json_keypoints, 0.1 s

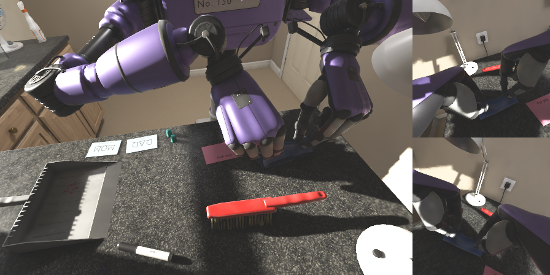R 703 5 978, -8 33 -94, 99 13 -4, 0, tips 27 68 218, 29 95 219, 12 79 109, -18 76 98, -39 73 89. L 687 114 978, 1 -35 -94, -99 -12 4, 0, tips 26 -68 217, 29 -96 219, 12 -79 109, -18 -76 98, -39 -73 89. Camera 1068 -201 1423, -71 5 -70, 14 99 -7
{"right": {"points": [713.0, -35.0, 1090.8, 693.5, 3.5, 978.4, 713.4, 6.1, 977.6], "thumb": [26.7, 68.2, 217.8], "index": [28.7, 95.2, 219.5], "middle": [11.8, 79.4, 109.1], "ring": [-18.0, 75.7, 97.9], "little": [-38.8, 73.3, 89.0]}, "left": {"points": [686.5, 155.3, 1090.3, 677.5, 112.4, 978.1, 697.4, 114.8, 977.4], "thumb": [26.1, -68.0, 217.1], "index": [28.5, -96.2, 218.8], "middle": [11.7, -78.9, 109.2], "ring": [-17.9, -75.8, 97.8], "little": [-38.9, -73.1, 88.9]}}

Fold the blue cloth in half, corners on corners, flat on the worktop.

{"right": {"points": [712.6, -34.9, 1091.1, 693.2, 3.7, 978.7, 713.0, 6.2, 978.0], "thumb": [26.7, 76.4, 215.5], "index": [29.5, 88.0, 217.2], "middle": [11.8, 79.4, 108.7], "ring": [-18.4, 76.2, 97.2], "little": [-37.7, 73.8, 89.2]}, "left": {"points": [686.1, 155.2, 1090.5, 677.2, 112.4, 978.3, 697.0, 114.8, 977.6], "thumb": [27.1, -74.4, 215.1], "index": [29.4, -90.3, 216.8], "middle": [11.6, -79.0, 109.3], "ring": [-18.2, -76.1, 97.3], "little": [-38.2, -72.8, 89.4]}}
